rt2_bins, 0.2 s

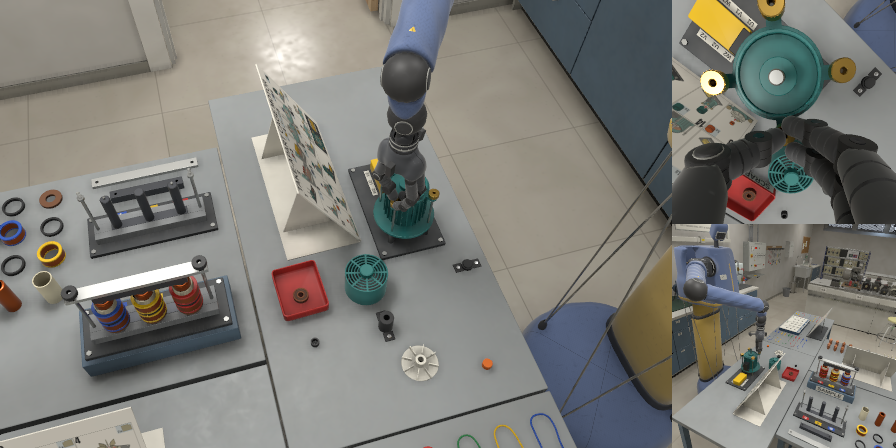R 675 -300 200, -1 0 -100, -59 80 0, 0, tips 0 -10 175, 15 7 177, -15 12 179. Base. Camera 1033 485 1357, -15 -54 -83, -96 27 0

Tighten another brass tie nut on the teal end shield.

0 129 128 128 128 129 55 255 128 128 128 128 128 128 128 128 128 128 128 128
